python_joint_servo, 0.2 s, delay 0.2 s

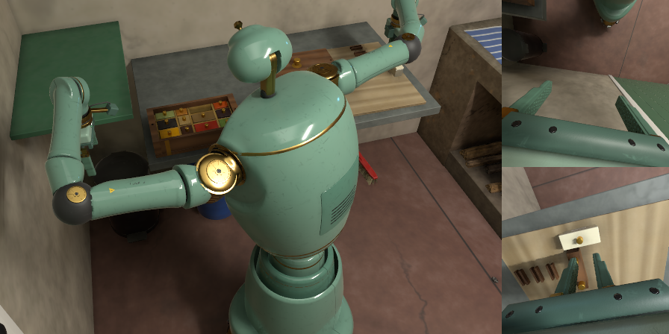R joints 97 118 -82 61 131 -113 -73, 131 -784 104, 0 1 -100, -80 59 1, 27. L joints 137 68 -100 110 -120 133 -135, 455 348 228, 0 0 -100, -76 65 0, 110. Torso joints 202. Base. Camera -466 773 1124, 45 -53 -72, -77 -63 -2
right.servo_j([1.688, 2.053, -1.438, 1.066, 2.286, -1.979, -1.266])
right.gripper.move(0.027)
left.servo_j([2.400, 1.179, -1.741, 1.920, -2.095, 2.321, -2.362])
left.gripper.move(0.110)
torso.move(0.202)
base.move(0.000, 0.000, 0.000)

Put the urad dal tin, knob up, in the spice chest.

right.servo_j([1.734, 1.986, -1.486, 0.891, 2.235, -1.946, -1.396])
left.servo_j([2.396, 1.179, -1.741, 1.921, -2.095, 2.317, -2.359])
torso.move(0.203)
